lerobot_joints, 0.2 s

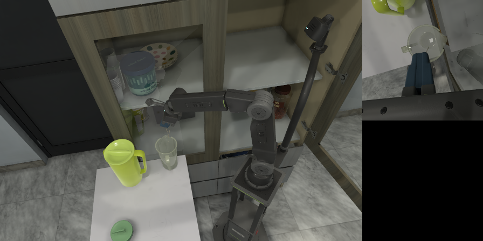R joints -17 6 103 10 49 155, 429 108 468, 34 25 -91, 59 -80 0, 0. Camera -121 599 1315, 45 -49 -75, -80 -60 -8
{"j1.pos": -17.2, "j2.pos": 5.6, "j3.pos": 102.5, "j4.pos": 10.3, "j5.pos": 48.8, "j6.pos": 155.5, "grip.pos": 0}

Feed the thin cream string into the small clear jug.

{"j1.pos": -18.3, "j2.pos": 8.9, "j3.pos": 105.0, "j4.pos": 9.3, "j5.pos": 42.0, "j6.pos": 159.2, "grip.pos": 0}
